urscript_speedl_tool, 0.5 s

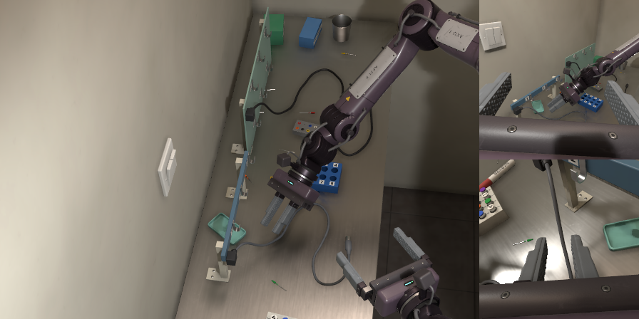R -26 1475 1003, -56 53 -64, -68 15 72, 27. L 154 1162 733, -46 7 89, 89 9 45, 110. Camera 2381, -5 77 63, 100 7 0

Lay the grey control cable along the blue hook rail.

speedl(in_tool([-0.019, 0.005, 0.100, -0.02, 0.02, 0.02]), a=5) # right
rq_move(198) # right
speedl(in_tool([0.000, -0.001, -0.001, 0.00, 0.00, 0.00]), a=5) # left
rq_move(0) # left
